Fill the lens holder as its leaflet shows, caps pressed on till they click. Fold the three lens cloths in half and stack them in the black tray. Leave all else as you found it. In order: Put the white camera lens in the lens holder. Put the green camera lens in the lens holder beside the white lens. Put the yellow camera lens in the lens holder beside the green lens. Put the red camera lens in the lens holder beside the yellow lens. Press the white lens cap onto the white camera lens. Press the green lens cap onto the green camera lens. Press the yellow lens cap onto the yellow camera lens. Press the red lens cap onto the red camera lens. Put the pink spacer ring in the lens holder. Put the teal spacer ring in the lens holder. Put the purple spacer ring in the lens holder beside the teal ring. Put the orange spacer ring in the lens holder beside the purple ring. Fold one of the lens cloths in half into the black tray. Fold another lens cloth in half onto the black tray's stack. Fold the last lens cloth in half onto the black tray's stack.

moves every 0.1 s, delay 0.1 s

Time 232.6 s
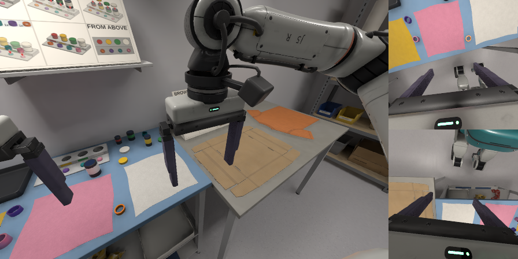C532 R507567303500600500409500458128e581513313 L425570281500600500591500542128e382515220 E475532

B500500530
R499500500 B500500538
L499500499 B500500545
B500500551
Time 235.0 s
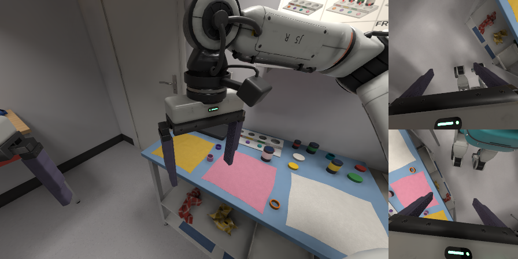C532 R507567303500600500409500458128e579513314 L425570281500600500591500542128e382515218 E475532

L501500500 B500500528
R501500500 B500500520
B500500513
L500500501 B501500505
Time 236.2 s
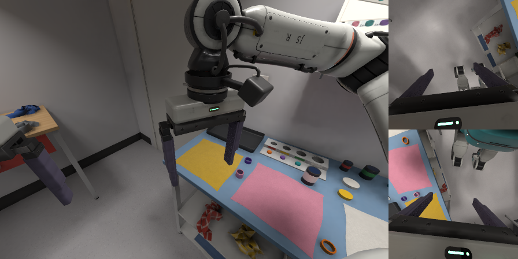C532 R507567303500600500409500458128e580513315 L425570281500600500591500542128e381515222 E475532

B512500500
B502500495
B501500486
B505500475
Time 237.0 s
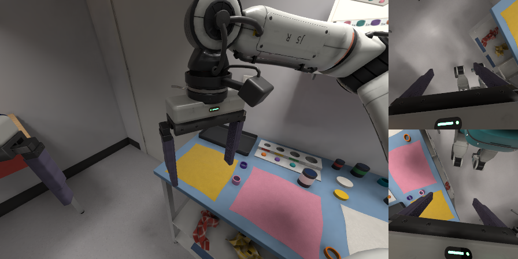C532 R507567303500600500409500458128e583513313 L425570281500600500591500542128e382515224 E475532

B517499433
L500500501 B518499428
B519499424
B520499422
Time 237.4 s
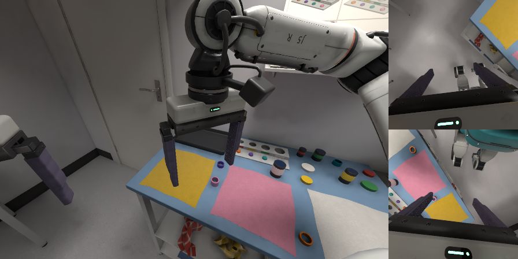C532 R508567303500600500409500458128e584513312 L425570281500600500591500542128e382515226 E475532

B520498421
L501500500 B519498422
R501500500 B519499425
B518499429
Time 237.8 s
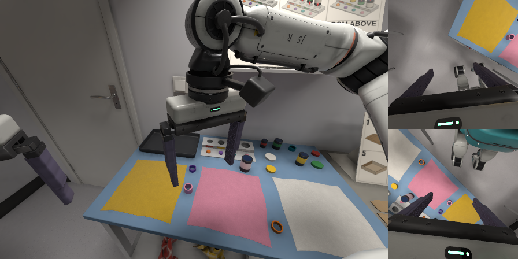C532 R508567303500600500409500458128e581513313 L425570281500600500591500542128e383515221 E475532

B516499434
B515499440
L500500499 B513499448
R499500500 B511499457
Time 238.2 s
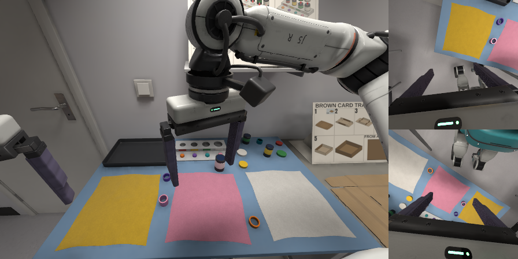C532 R508567303500600500409500458128e583513312 L425570281500600500591500542128e382515224 E475532

L499500499 B508500466
B506500476
B503500487
R499500500 L499500499
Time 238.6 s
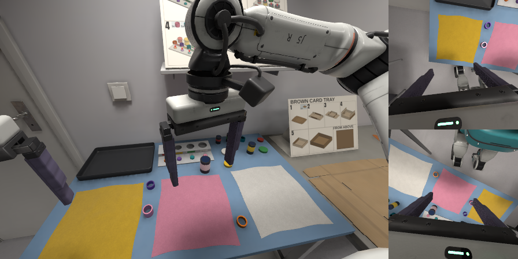C532 R507567303500600500409500458128e581513313 L425570281500600500591500542128e382515221 E475532

hold
hold
hold
hold
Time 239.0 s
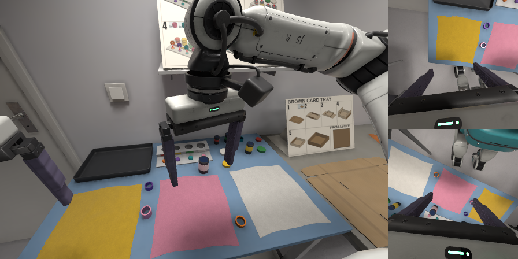C532 R507567303500600500409500458128e581513313 L425570281500600500591500542128e382515220 E475532

R500501502500504500500
R501501503501508500497
R501502505501512501500
R501502507501515501500
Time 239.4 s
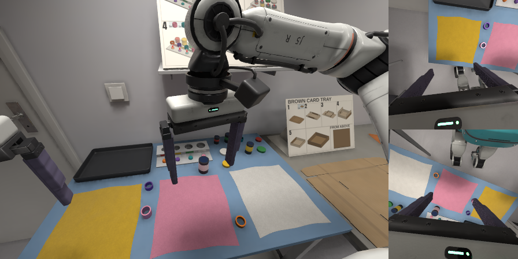C532 R508567304500600501406500466128e581513313 L425570281500600500591500542128e382515220 E475532

R501503508502517501500
R501503508502518501497
R502503508501517501500
R502502508501517502500e506497496
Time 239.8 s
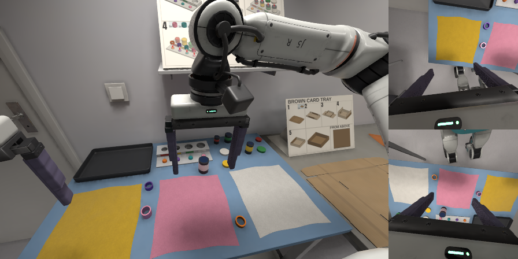C532 R508569308499600503400499494122e583513313 L425570281500600500591500542128e382515220 E475532

R501503508502517502500
R501503507502517501496
R502503507501517501500
R501503508501517502500
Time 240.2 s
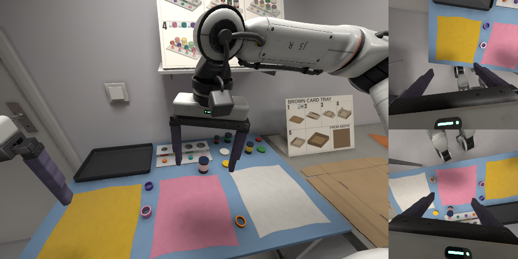C532 R509570311498600506402497520118e585512311 L425570281500600500591500542128e382515220 E475532

R501503508501517502500
R502503508501517502497
R502502508501517502500
R501503508502517502500
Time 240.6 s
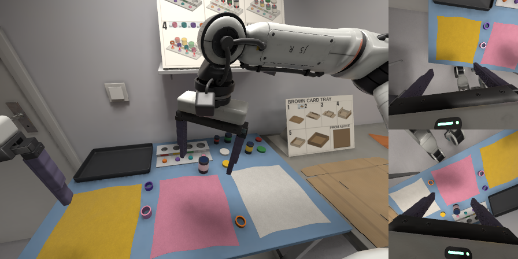C532 R509571315497600508410494542115e586513311 L425570281500600500591500542128e382515220 E475532

R501503508502517502500e502497497
R501503507501517502496e503497497
R501502508501517502500e503498498
R502503508501517502500
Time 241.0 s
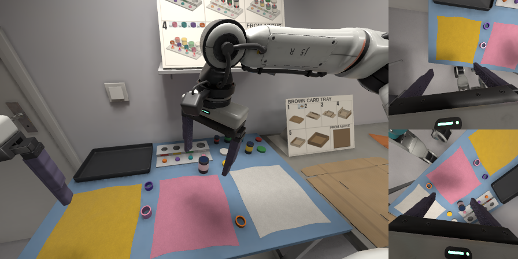C532 R510573318496599511426490567111e587512310 L425570281500600500591500542128e382515220 E475532

R502503508501517503500
R501503507501516503496
R501503508501516503500
R501504508501517503500
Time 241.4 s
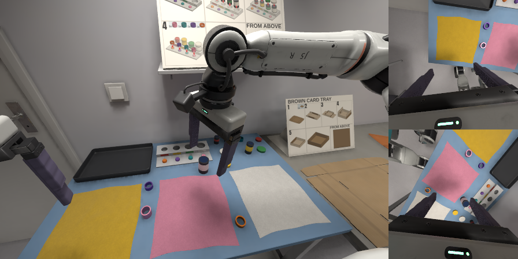C532 R510574321495599513443486581107e589512310 L425570281500600500591500542128e382515220 E475532

R501504508501517503500
R501504508502517503497
R501505508502517503500e502498498
R502505508501517503500e502498498
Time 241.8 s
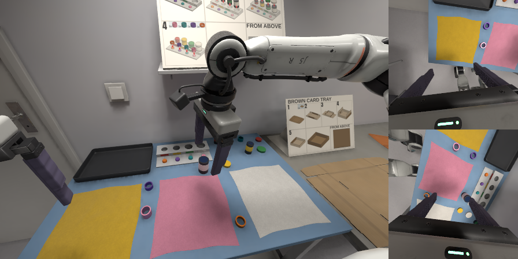C532 R511576325494598517467482593104e590513310 L425570281500600500591500542128e382515220 E475532

R501505509501516503500e502500499
R501505509501516504496e502501499
R501505509502517504500
R501505509502517504500
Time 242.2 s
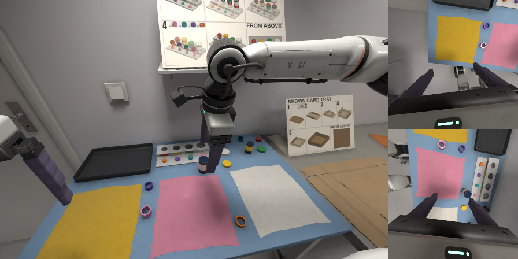C532 R512578329494598520496479598100e591512309 L425570281500600500591500542128e382515220 E475532

R501507508501516504500
R501507509502516504495
R501507509502517504500
R501508510502517505500
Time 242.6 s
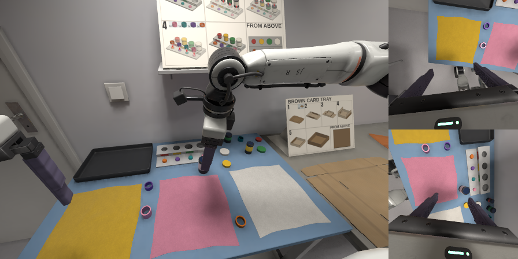C532 R512581333494597524522478595095e591514309 L425570281500600500591500542128e382515220 E475532

R501509510502516505500
R501509510502516505496
R500509511502516505500
R500510511503516506497e501501500
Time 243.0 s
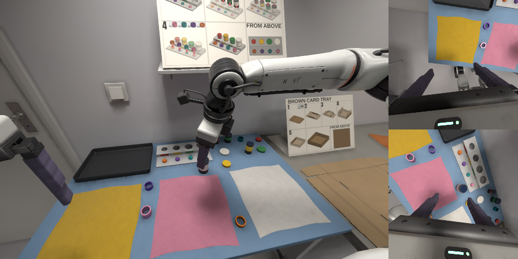C532 R512585337493596528544478587091e592515310 L425570281500600500591500542128e382515220 E475532

R500511511503516506500
R501511510503516506500
R501512510503516506500
R500511511503515506495
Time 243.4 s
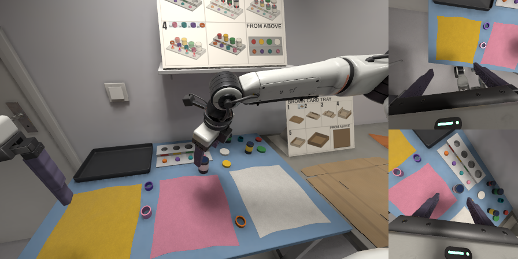C532 R513590342492594534566479572088e592516310 L425570281500600500591500542128e382515220 E475532

R500511511503515506500
R500511511503516507500
R500512511502516507500
R501512511502515507496
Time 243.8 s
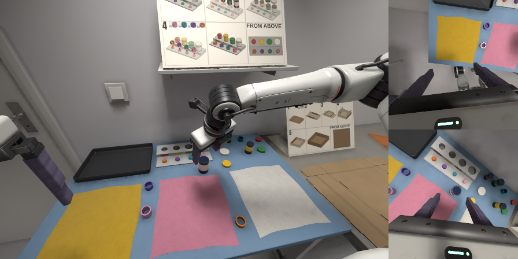C532 R513595347492591540585485551083e591520312 L425570281500600500591500542128e382515220 E475532

R501511512503515507500e499504502
R500511511503515508497e498503502
R500511511503515508500
R501511511503515508500
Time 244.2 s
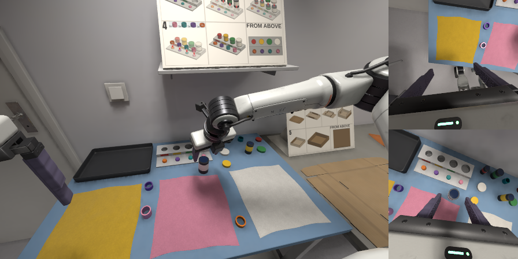C532 R513600352492589545594493532076e591521313 L425570281500600500591500542128e382515220 E475532

R501509509502512506500
R500506506502508504500
R499503503501504502500
hold
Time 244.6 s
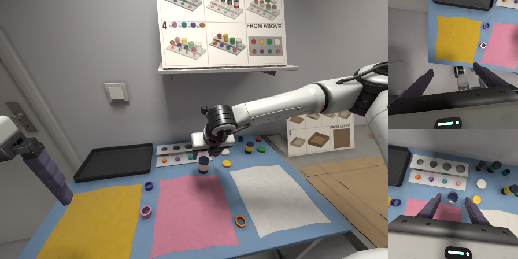C532 R513603355492587549599500516076e590524314 L425570281500600500591500542128e382515220 E475532

R500500500
hold
R500501500500500500497
R500504501
R500507502
R500511502500500500497
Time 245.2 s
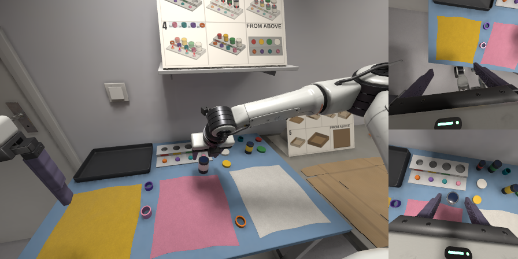C532 R513604356492587549599500516073e590525315 L425570281500600500591500542128e382515220 E475532

R499514503500500500494
R499516504
R500516504500500500497
R500516503
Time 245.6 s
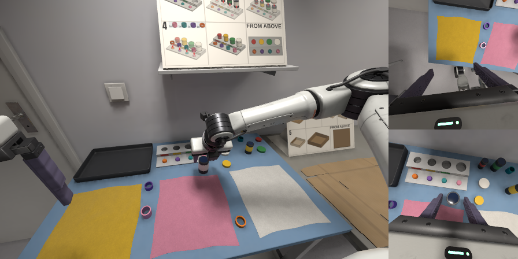C532 R513611357492587549599500516064e588528316 L425570281500600500591500542128e382515220 E475532

R499516503e496504503
R499512503
R500508502
R501505501
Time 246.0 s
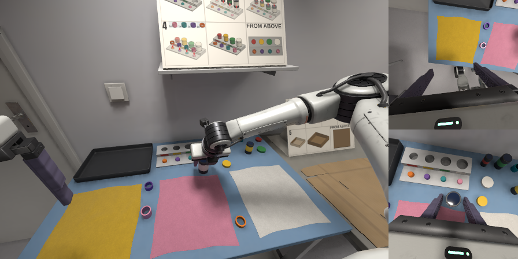C532 R512617358492587549599500516064e587529317 L425570281500600500591500542128e382515220 E475532

R500501500500500500497
hold
hold
R500500500501500500460
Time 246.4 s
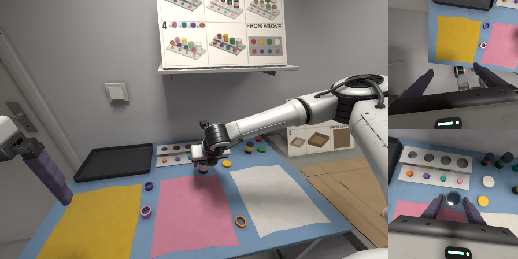C532 R512617358492587549599500516064e587530317 L425570281500600500591500542128e382515220 E475532

R500500500501500500460
R501501500500500500460
R500501500499500500490
R500501500499500500490
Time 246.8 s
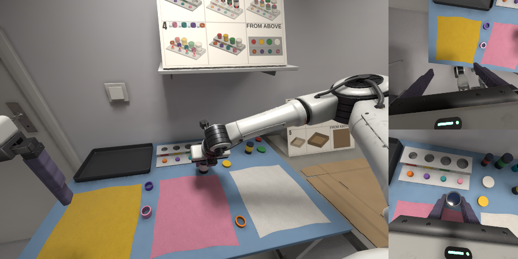C532 R512617358492586550599500516044e587530317 L425570281500600500591500542128e382515220 E475532

R500501500500500500490
hold
hold
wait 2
R500496500
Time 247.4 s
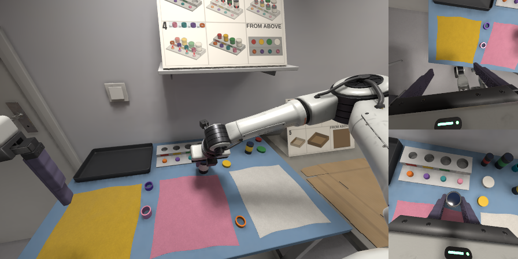C532 R512617358492587549599500516044e587530317 L425570281500600500591500542128e382515220 E475532

R500490500
R500482502
R500479505
R500482514
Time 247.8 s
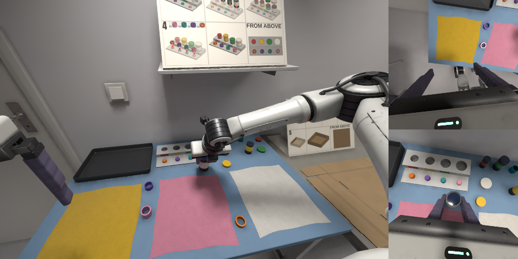C532 R513612359492587549599500516044e588528316 L425570281500600500591500542128e382515220 E475532

R501489524e499494499
R501496529
R500498532
R500499532
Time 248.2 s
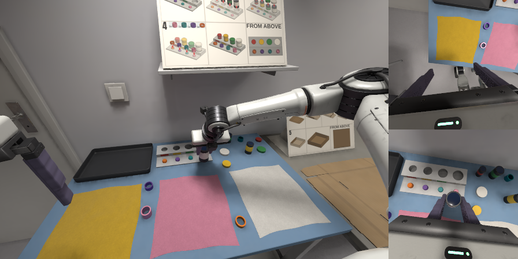C532 R513609369492587549599500516044e587527316 L425570281500600500591500542128e382515220 E475532

R501499530
R501499525
R501499518
R500499509
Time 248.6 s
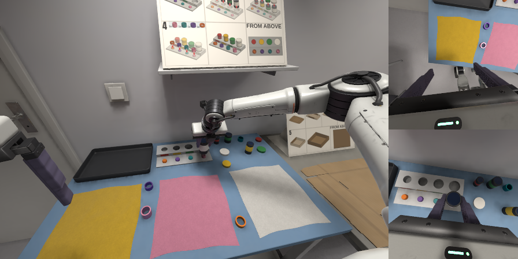C532 R513609382492587549599500516044e584529318 L425570281500600500591500542128e382515220 E475532

R500499503
hold
hold
R499500504
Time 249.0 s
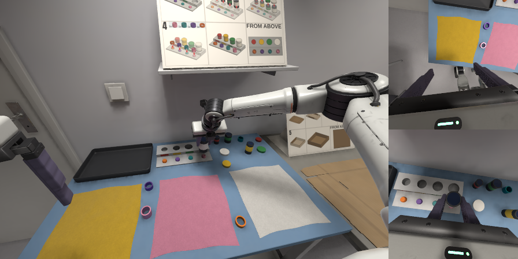C532 R513609383492587549599500516044e584529318 L425570281500600500591500542128e382515220 E475532

R498500509
R497500514
R497500519
R496499521e487501504
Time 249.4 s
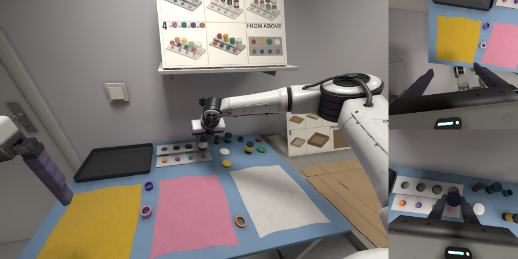C532 R512609389492587549599500516044e580530319 L425570281500600500591500542128e382515220 E475532

R496500520e487502504
R497502516e490503503
R498504511e493503502
R499504506
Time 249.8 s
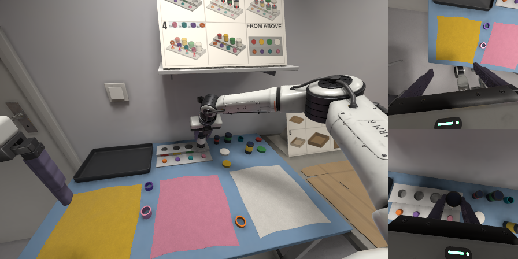C532 R511610396492587549599500516044e576531321 L425570281500600500591500542128e382515220 E475532

R500504501
R500504500
R500504500
R500503500
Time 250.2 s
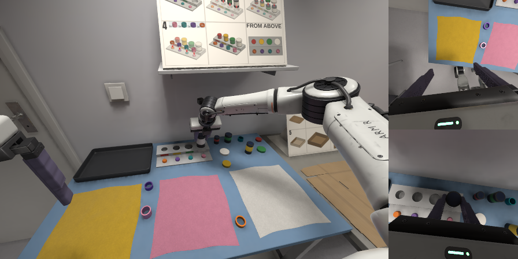C532 R511612397492587549599500516044e575532321 L425570281500600500591500542128e382515220 E475532

R500502500
hold
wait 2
R500500500
R500502500
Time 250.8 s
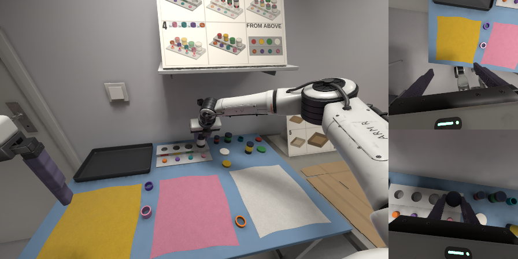C532 R511613397492587549599500516044e575532321 L425570281500600500591500542128e382515220 E475532

R500504499
R500505499
R500505500
R500505500
